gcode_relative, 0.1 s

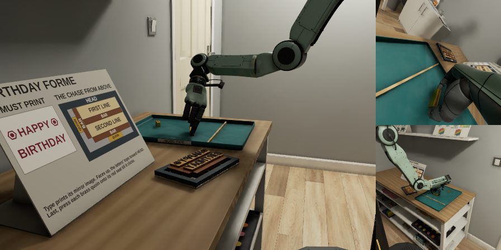R 562 144 29, 19 16 -97, -53 85 4, 34, tips 19 18 149, 19 91 150, 8 52 90, -13 49 80. Base. Camera -53 1205 349, 50 -83 -24, -86 -51 0

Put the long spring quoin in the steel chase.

G91 G1 X0.0 Y0.0 Z0.0 A0.0 B0.0 C0.0 S18.1
M100 (thumb) 0.5 3.9 -0.5
M100 (index) 0.5 -3.0 -0.4
M100 (middle) 0.0 -0.6 -2.0
M100 (ring) 0.0 -0.1 -2.0
